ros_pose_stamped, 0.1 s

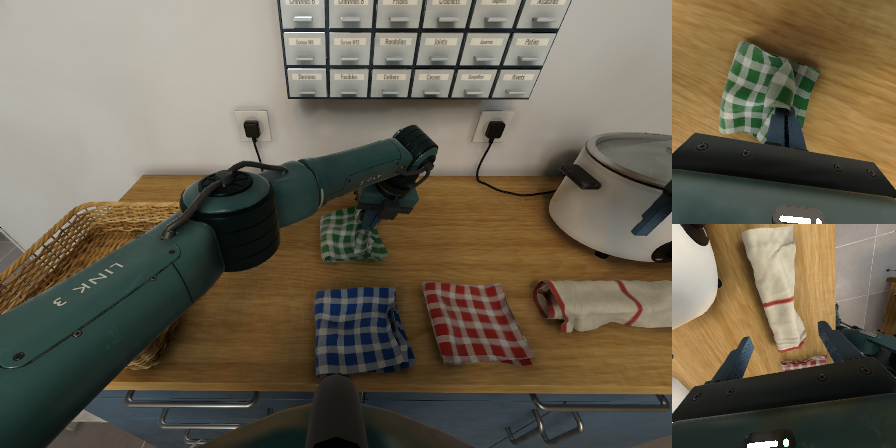R 388 -479 1055, 1 1 -100, -100 1 -1, 91. L 574 -70 944, 22 25 -94, 13 -97 -22, 2. Base. Head 0 42. Camera 113 0 1357, 74 0 -67, 0 -100 0
right_pose: {position: {x: 0.3877, y: -0.4786, z: 1.0554}, orientation: {x: -0.705, y: 0.709, z: 0.000, w: 0.004}}
right_gripper: {position: 0.0906}
left_pose: {position: {x: 0.5744, y: -0.0700, z: 0.9437}, orientation: {x: -0.985, y: -0.053, z: -0.116, w: 0.119}}
left_gripper: {position: 0.0022}
base: {forward: 0.0000, left: 0.0000, turn_left: 0.000}
head: {pan: 0.001, tilt: 0.733}

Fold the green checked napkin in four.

right_pose: {position: {x: 0.3877, y: -0.4787, z: 1.0554}, orientation: {x: -0.705, y: 0.709, z: 0.000, w: 0.004}}
left_pose: {position: {x: 0.5743, y: -0.0717, z: 0.9420}, orientation: {x: -0.986, y: -0.053, z: -0.124, w: 0.103}}
left_gripper: {position: 0.0172}
base: {forward: 0.0000, left: 0.0001, turn_left: 0.000}
